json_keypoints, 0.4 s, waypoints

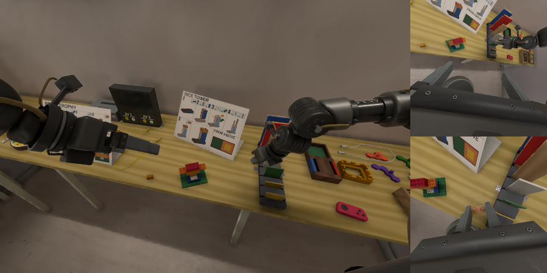R 498 -293 204, 43 9 -90, 21 -98 0, 30. L 390 93 450, 31 -60 -74, -53 -76 39, 110. Base. Camera 130 -14 700, 73 -13 -67, -18 -98 0
{"right": {"points": [446.4, -303.1, 312.0, 492.4, -268.3, 203.8, 502.7, -317.3, 204.1]}, "left": {"points": [352.5, 164.7, 538.5, 355.8, 43.8, 475.2, 424.2, 142.1, 424.6]}, "base": [0.0, 0.0, 0.000]}

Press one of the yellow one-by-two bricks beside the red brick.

{"right": {"points": [470.1, -280.2, 311.5, 513.0, -248.4, 203.6, 521.7, -266.4, 203.6]}, "left": {"points": [413.0, 116.1, 531.7, 442.0, 22.7, 453.6, 485.2, 77.1, 437.2]}, "base": [-0.1, 0.0, 0.000]}
